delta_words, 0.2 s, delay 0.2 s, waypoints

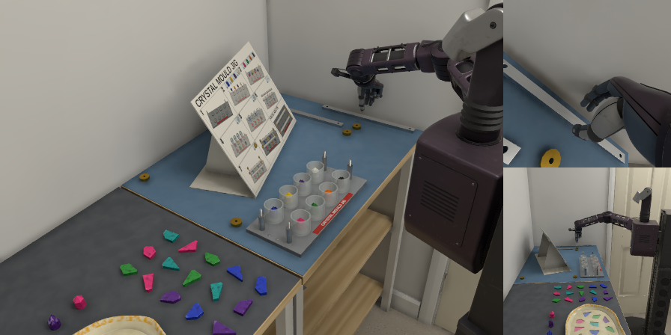R 323 701 1339, 0 100 -1, 60 1 80, 30, tips 13 18 104, 20 60 106, 5 61 105, -8 34 55, -18 33 50. Base. Camera 759, -3 57 82, 100 6 0

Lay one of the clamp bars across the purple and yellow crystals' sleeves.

R right 5 down 15 away 5 tipaway 0 open 1t500500500i500501500m500500500r500500501l500500500
